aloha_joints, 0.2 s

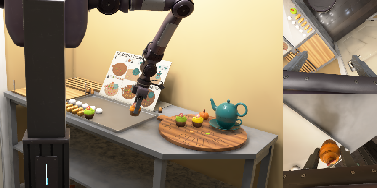R joints 20 93 -78 111 -30 -2 13, 229 -386 94, 1 24 -97, -100 5 0, 48. L joints 150 19 -138 83 -81 57 134, 513 189 591, 0 0 -100, 0 100 0, 110. Torso joints 909. Base. Camera -1384 -116 665, 94 -17 -29, -16 -99 5
[2.611, 0.324, -2.403, 1.449, -1.408, 0.987, 2.347, 1.00, 0.353, 1.616, -1.365, 1.936, -0.523, -0.027, 0.223, 0.44, 0.909, 0.000, 0.000, 0.000]

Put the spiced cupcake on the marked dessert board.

[2.611, 0.324, -2.403, 1.449, -1.408, 0.987, 2.347, 1.00, 0.314, 1.696, -1.397, 1.870, -0.452, 0.097, 0.150, 0.42, 0.909, 0.000, 0.000, 0.000]
